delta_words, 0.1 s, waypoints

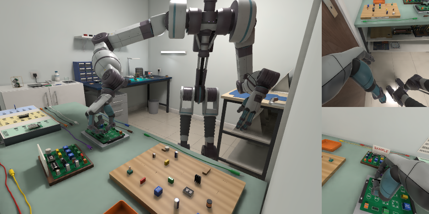R -236 321 627, 26 94 -23, -71 2 -71, 2, tips 24 42 133, 27 72 136, 9 56 78. L 448 326 838, -23 88 42, 33 -34 88, 119, tips 21 14 152, 30 -130 154, 6 -130 154. Base. Camera 376, 1 31 95, 100 -2 0

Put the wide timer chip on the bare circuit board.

R left 29 down 7 away 14 tipleft 1 close 2t501511495i501490495m500500500 L right 0 tipright 1t500500500i500500500m500500500 B500500500
